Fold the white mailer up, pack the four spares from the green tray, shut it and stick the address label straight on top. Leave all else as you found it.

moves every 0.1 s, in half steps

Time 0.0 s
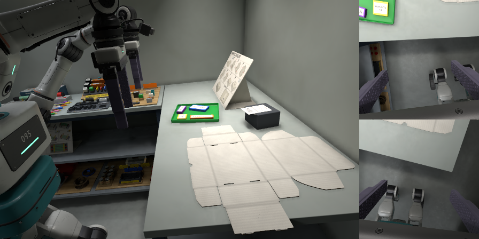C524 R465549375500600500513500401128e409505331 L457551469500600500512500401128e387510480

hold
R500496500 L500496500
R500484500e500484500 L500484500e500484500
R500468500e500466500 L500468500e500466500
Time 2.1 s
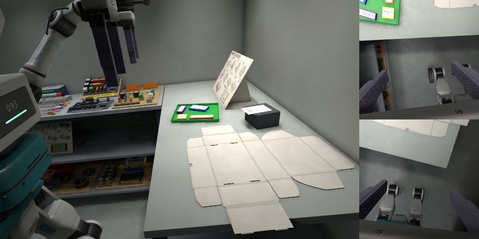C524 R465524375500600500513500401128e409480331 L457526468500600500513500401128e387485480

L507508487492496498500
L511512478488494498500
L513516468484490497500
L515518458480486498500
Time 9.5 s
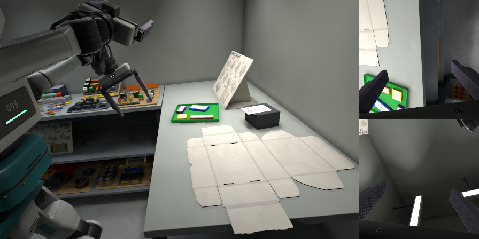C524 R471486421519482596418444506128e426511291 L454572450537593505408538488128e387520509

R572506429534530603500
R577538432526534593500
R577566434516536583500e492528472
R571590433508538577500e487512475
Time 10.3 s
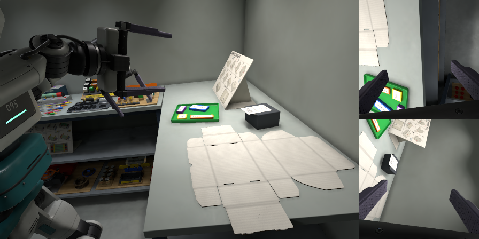C524 R494523389571528564529405509128e421521277 L454572450537593505408538488128e387520509

R494632421478534555500
R478624420475532550500
R466614419476528548500
R457602420475526544500
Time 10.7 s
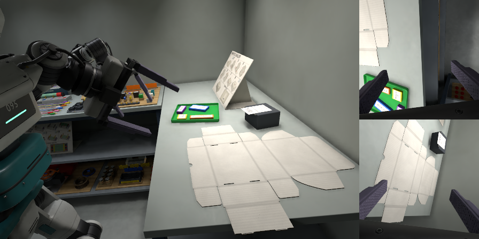C524 R489550371566563540565425512128e419521275 L454572450537593505408538488128e387520509

R448588424475522542500
R445574429476520538500
R446562436477518532500
R449550442480514528500
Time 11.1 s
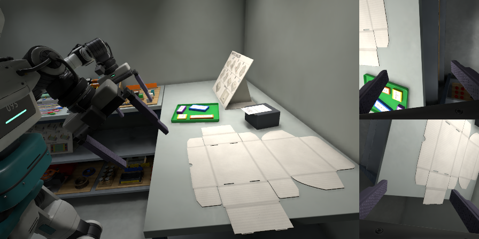C524 R477566356551584519584447513128e418520274 L454572450537593505408538488128e387520509

R453538449483512525500
R459528459484510519500
R468522469487506516500
R476514477491504512500
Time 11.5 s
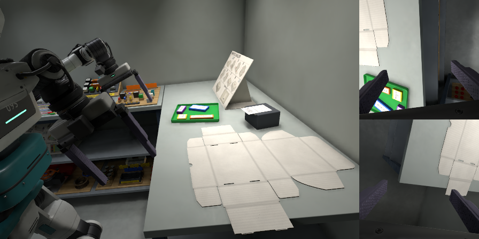C524 R468571348539592507591460512128e417520273 L454572450537593505408538488128e387520509

R485508485494504507500
hold
hold
R500500500
hold
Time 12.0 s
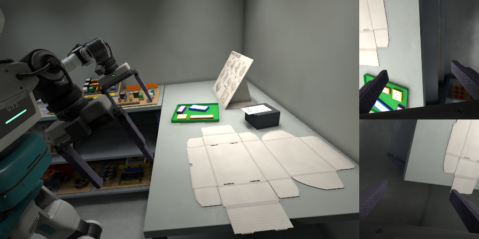C524 R467572346537593505592462512128e417520273 L454572450537593505408538488128e387520509

B502500500
B511500500
B526500500
B540500500
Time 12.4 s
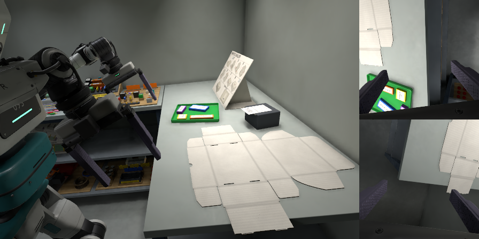C524 R474572347538592505592462512128e422520274 L461572451538592505408538488128e392520509

B544500500
B538500500
B523500500
R496498499500500500500 B510500496
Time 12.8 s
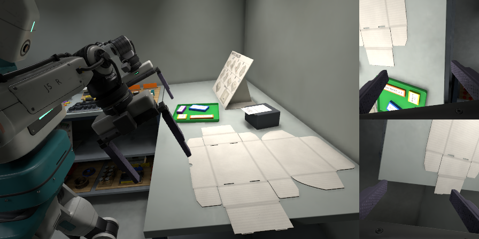C524 R489572349537593505592463512128e438520276 L476573453537593505408537488128e408520511

B511500483
B522499468
L507504497 B528499463
L507504497 B523499472
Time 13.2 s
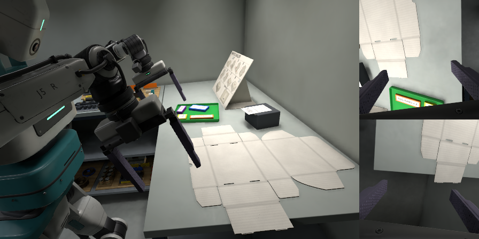C524 R494573338537593501593463503128e437520271 L491573443537593502407537496128e426520508

B510500488
L494496503
hold
hold
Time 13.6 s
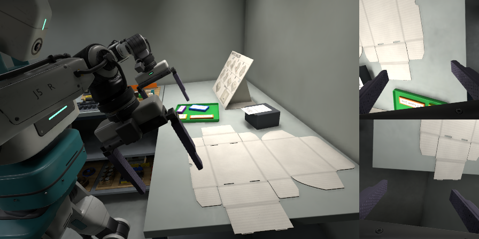C524 R494572338538593501593462502128e437520270 L492572443538593501407538497128e431520507

hold
hold
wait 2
E498503
E492518
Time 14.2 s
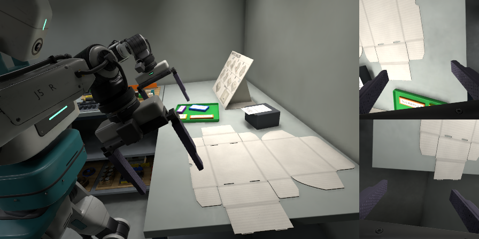C524 R494572337537593501593462502128e437520270 L492572442538593501407538497128e431520507

E484536
E481543
E485533
hold
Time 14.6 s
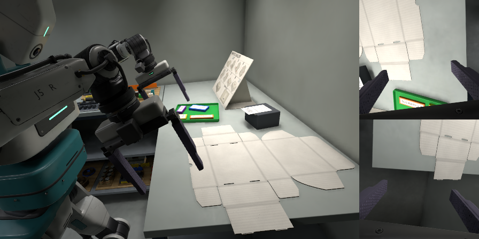C524 R494572337537593501593462502128e437520270 L492572442538593501407538497128e431520507

hold
hold
hold
hold
hold
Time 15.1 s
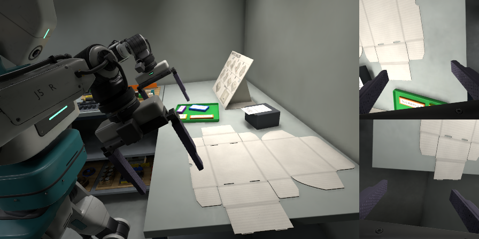C524 R494572337538593501593462502128e437520270 L492572442538593501407538497128e431520507

R530512505500500496487 L528512507500500498487
R562526511500500492466 L560526513500500496466
R588538516500498490500 L586538518500500494500
R602542518500498488460 L600540522500498490460
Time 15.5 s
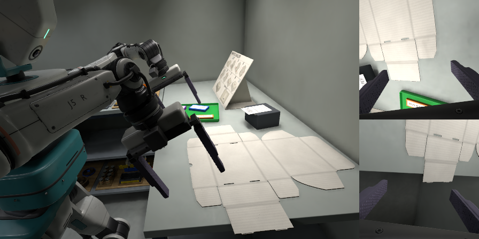C524 R509578340543590501590457503118e442523273 L506578446541591501409541497116e434523506

R610544519500500486460e541518537 L605542524500498490460e526520483
R612544521502498484460e539518541 L605544524500500490460e531518479
R612542521502498484464 L607544524500500488465e533520475
R610542521500498484460 L607544524500500488465
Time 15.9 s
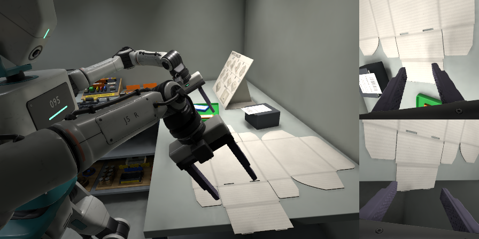C524 R533588344551586502586449503088e451527282 L529588451547588502412547496042e441527501

R610544521500498484460 L607544524500498490500
R610544521500500484460 L608544522500498490479
R610542519502500484460 L606542522500500488500
R604538518502498486460e533534565 L600540522500500488488
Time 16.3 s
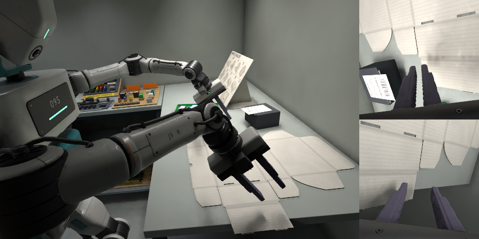C524 R557598349560580503580440504048e460535295 L552598456552585503415552496001e450534492

R586532516500498488460e525526561 L584532518500500490500
R566524514500500490460 L562524513500500492500e525520461
R536510507500500492500 L534510507
R512500502500500496475 L512502502
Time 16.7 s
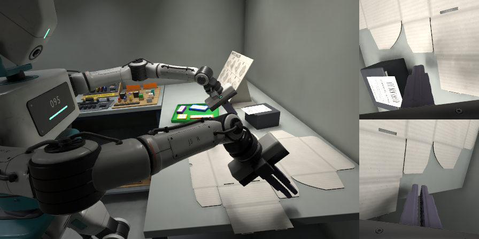C524 R568602351564577503577436504006e464540306 L563603459555583503417555496000e456539483

hold
hold
hold
L500498500
hold
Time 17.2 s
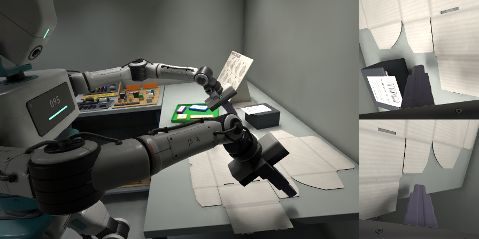C524 R569602351564577503576436504000e464540306 L563602459556583503417556496000e455539483

hold
hold
R500526500 L500524500
R498548500 L498548500
R490548500 L492548498
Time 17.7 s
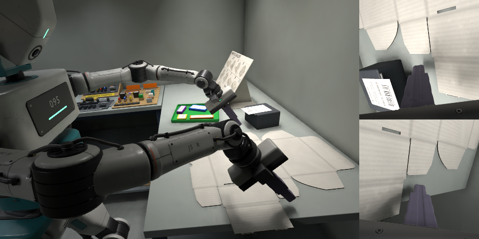C524 R568607351564577503577436504000e464543306 L563608459556583503417556496000e456542483

R478530497 L482530496
R450514493500500504500 L456514495
R428504490500500508500 L432506490500500502500
R416502490500502510500 L420502488500502504500
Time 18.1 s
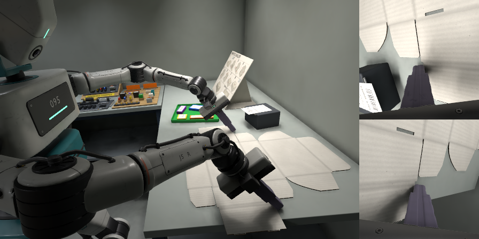C524 R559611350563578503578437504000e462543298 L554611457556583503417556496000e451542491

R416504488500502510500 L420504486500502506500e469480541
R416506488500500512500 L420504486500502506500
R416506488500500512500 L420504486500502506500
R416506488500502512500e479484466 L420504486500502508500
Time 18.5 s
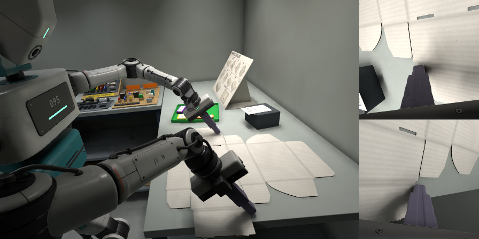C524 R540611347557582503582443503000e456540288 L536611454554584502416554497000e444539500

R418506488500502512500 L422504486e471496529
R422506488500502512500e479492469 L426504486500500506500e475490523
R432506490500502510500 L436504489500502506500
R458506495 L462504493
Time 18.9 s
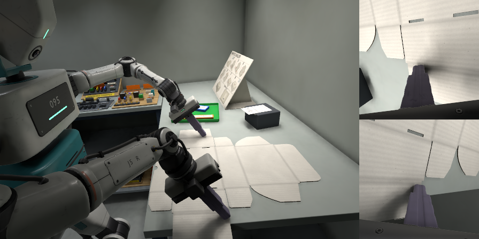C524 R524611345552586502585448502000e452538280 L521611452551586502414551498000e438538506

hold
R498504500500500504500
R500504500
hold
